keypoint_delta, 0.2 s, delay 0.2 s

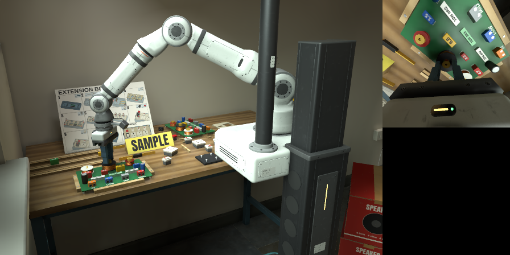R -331 489 1130, 1 100 0, -25 0 -97, 28. Base. Camera 544, -1 31 95, 100 2 0

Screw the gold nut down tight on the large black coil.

R500500500493500473507500527 B500500500
